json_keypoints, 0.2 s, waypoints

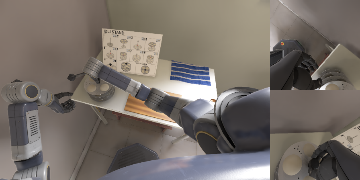R 572 61 155, 0 0 -100, 99 12 0, 24, tips 15 29 124, 22 67 125, 4 68 126, -12 61 121, -28 63 109. L 476 208 181, 56 -56 -61, 38 -48 79, 27, tips 15 -26 125, 21 -68 125, 4 -67 125, -12 -68 122, -28 -70 109. Base. Camera 100 -21 711, 50 -17 -85, -32 -95 0
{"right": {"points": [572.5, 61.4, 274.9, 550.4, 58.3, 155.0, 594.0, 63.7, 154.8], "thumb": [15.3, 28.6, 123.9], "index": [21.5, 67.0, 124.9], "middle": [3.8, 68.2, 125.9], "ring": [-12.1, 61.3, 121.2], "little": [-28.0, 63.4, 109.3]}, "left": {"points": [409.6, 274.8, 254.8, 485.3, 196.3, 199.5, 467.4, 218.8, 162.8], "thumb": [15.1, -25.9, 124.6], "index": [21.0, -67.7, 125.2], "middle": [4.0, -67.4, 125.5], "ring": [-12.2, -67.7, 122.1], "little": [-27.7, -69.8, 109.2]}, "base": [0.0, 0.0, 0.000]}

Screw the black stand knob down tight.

{"right": {"points": [574.5, 61.1, 275.1, 560.2, 66.0, 155.2, 587.7, 55.6, 155.1], "thumb": [16.5, 40.0, 120.2], "index": [21.1, 59.4, 123.1], "middle": [4.1, 60.6, 123.8], "ring": [-12.1, 61.8, 121.2], "little": [-27.8, 64.0, 109.3]}, "left": {"points": [409.5, 274.9, 254.9, 485.1, 196.6, 199.4, 467.4, 218.9, 163.0], "thumb": [15.2, -26.1, 124.6], "index": [21.2, -67.0, 125.1], "middle": [4.0, -66.7, 125.1], "ring": [-12.3, -66.9, 121.3], "little": [-27.7, -69.4, 109.3]}, "base": [0.0, -0.1, 0.000]}
